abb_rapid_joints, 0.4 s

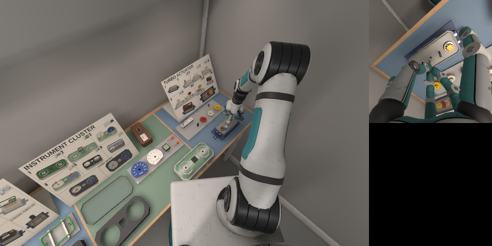R joints 17 45 100 1 35 -56, 578 -160 960, 0 1 -100, 78 62 0, 1, tips 0 -9 145, 89 -29 145, 5 6 146, -6 7 145, -90 -29 145. Torso joints 829. Camera 14 178 1764, 56 -5 -83, -9 -100 0
MoveAbsJ [17.3,44.5,100.3,0.6,35.1,-56.4], vmax, fine, tool0;
g_MoveTo 1.3;
Set_thumb [0.0,-8.6,145.1];
Set_index [88.9,-28.7,144.9];
Set_middle [5.2,6.4,145.8];
Set_ring [-5.9,6.9,145.5];
Set_little [-89.6,-29.3,144.9];
Set_torso [828.7];

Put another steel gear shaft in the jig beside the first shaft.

MoveAbsJ [17.3,44.8,100.3,0.2,34.8,-56.0], vmax, fine, tool0;
g_MoveTo 0.0;
Set_thumb [0.0,-1.5,140.9];
Set_index [89.0,-28.6,144.8];
Set_middle [-0.7,0.5,140.9];
Set_ring [0.1,-0.1,140.5];
Set_little [-90.3,-29.0,145.1];
